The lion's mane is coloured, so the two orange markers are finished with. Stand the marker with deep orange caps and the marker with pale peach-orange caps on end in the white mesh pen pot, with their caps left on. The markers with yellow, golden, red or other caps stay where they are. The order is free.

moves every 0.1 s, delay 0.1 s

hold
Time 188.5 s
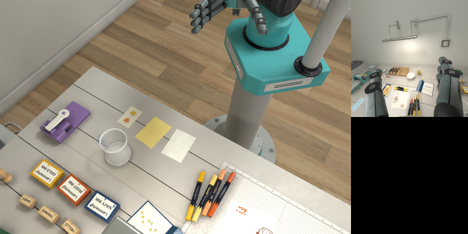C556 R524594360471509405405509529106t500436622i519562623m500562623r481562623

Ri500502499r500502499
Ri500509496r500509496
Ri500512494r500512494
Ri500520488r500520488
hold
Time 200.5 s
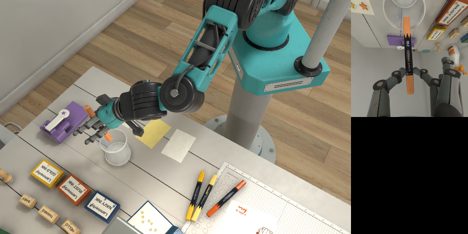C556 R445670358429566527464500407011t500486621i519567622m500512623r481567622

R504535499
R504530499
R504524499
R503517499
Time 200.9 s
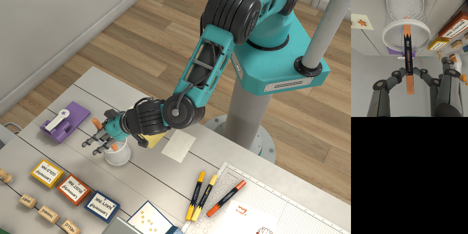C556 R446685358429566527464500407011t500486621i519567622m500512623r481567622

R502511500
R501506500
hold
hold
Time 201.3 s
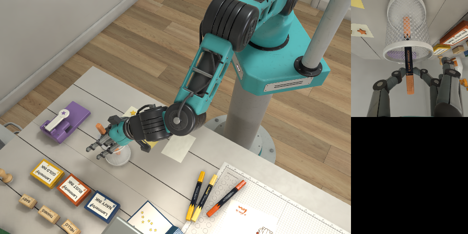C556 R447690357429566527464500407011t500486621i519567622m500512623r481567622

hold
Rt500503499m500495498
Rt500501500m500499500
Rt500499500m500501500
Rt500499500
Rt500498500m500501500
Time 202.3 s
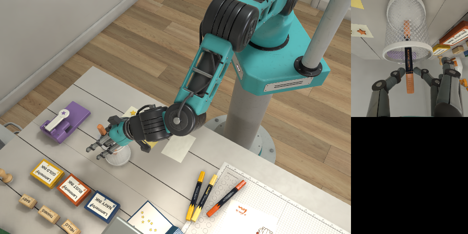C556 R447690357429566526464499407015t500484622i519567622m500514623r481567622

Rt500499500i500514491r500514491
Rt500499500i500514491m500501500r500514491
Ri500512491m500501500r500512491
Ri500508494r500508494
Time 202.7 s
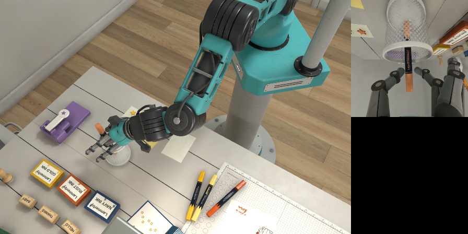C556 R447690357429566526464499407018t500483622i519578615m500516623r481578615

hold
hold
R510492497t500499500i500501499m500501500r500501499
R520484493500501500500
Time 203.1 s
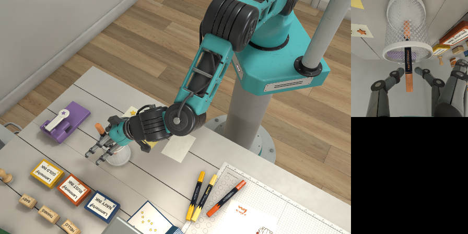C556 R447690357429566526464499407020t500482622i519586609m500517623r481586609

R525484490496506500500
R526488490490511499500
R528491490487514498500i500502498r500502498
R528493490487514498500
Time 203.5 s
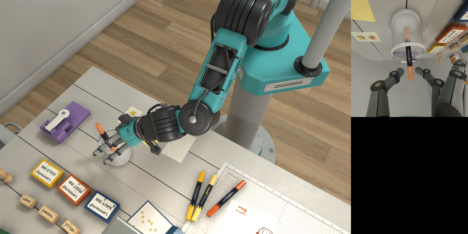C556 R457684354432568527457493410021t500482622i519584610m500517623r481584610

R528497490488514498500
R527497490487515498500
R527499490487514498500
R528499490487514498500
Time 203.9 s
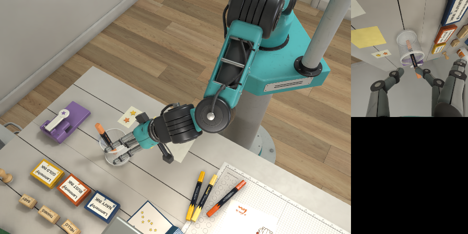C556 R470682349440575527438478424021t500482622i519585610m500517623r481585610

R528500490487514497500
R528501491487515497500
R528503491487515498500
R528503490487514498500
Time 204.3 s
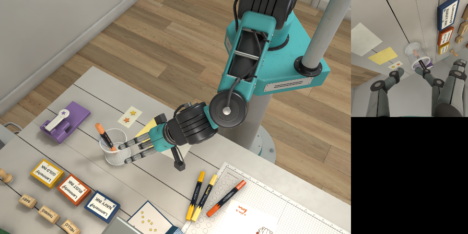C556 R482683345448582524423468445021t500482622i519585610m500517623r481585610

R528503491486514498500
R528504491486514498500
R528505490487514498500
R527506491487514498500
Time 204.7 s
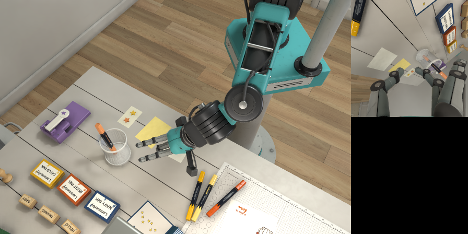C556 R494684341455588517413461469021t500482622i519585610m500517623r481585610

R527506491487514498500
R527506491487514497500
R527507491487514497500
R527507491487514498500
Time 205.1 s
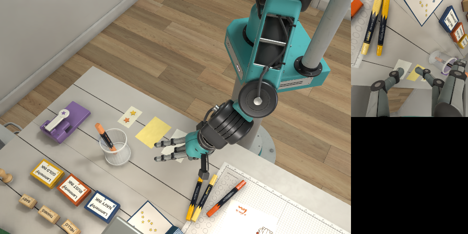C556 R506687337460591508408460496021t500482622i519585610m500517623r481585610

R527509491486514498500
R527510491486515498500
R527510491487515498500
R526511492487514498500
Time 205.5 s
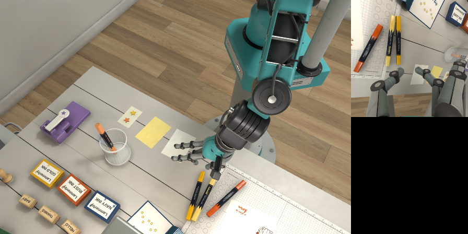C556 R518691333464593498409465524021t500482622i519585610m500517623r481585610

R526512492487514498500
R526513492487514498500
R526515492487514498500
R524516493486514498500
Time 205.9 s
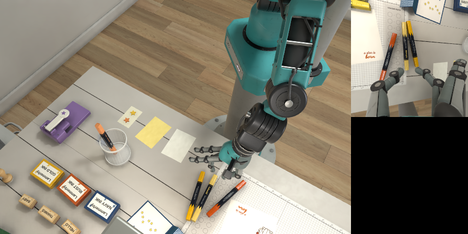C556 R530696329465593487416475548021t500482622i519585610m500517623r481585610

R522518493486514498500
R520520494487514498500
R515522495489512498500
R510521497491510498500
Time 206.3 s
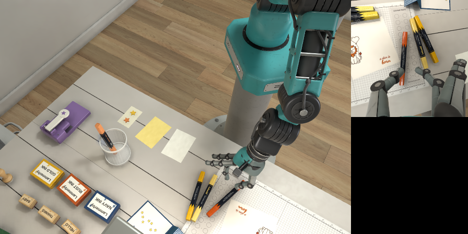C556 R540704326464590476428489568021t500482622i519585610m500517623r481585610

R505514499495506499500
R501505500498502500500
R500500500
hold
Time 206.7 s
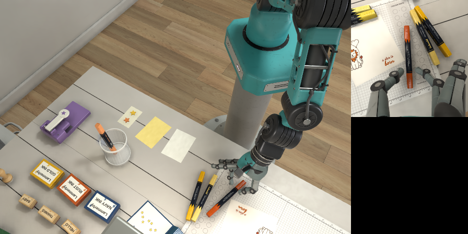C556 R542710325463589472435496576021t500482622i519585610m500517623r481585610

hold
hold
R501504500
R501509500
R501513499
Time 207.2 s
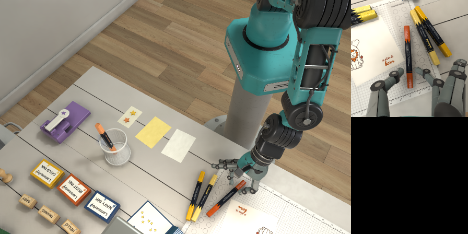C556 R542710325463588472435497576021t500482622i519585610m500517623r481585610

R500514499
R500512500
R500507500
R500503500
